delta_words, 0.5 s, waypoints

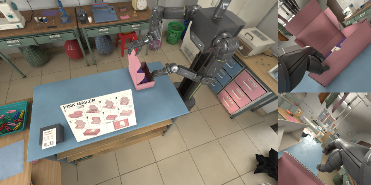R -8 639 732, -39 91 -17, -83 -42 -36, 38, tips 13 14 105, 18 65 105, 4 65 105, -11 65 102, -23 66 92. L 168 898 737, -42 90 -7, 89 43 15, 0, tips 13 -34 104, 17 -45 105, 3 -43 105, -11 -42 102, -24 -44 92. Base. Camera 1777, 5 84 54, 100 -6 0

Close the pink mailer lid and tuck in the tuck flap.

R right 6 up 7 tipnear 9 ccw 2 tipleft 21 close 1t500500500i500500500r500501500l500499500 L left 1 down 6 near 1 tipaway 0t500482493i499510496m501506497r501506497l501501500 B500500500
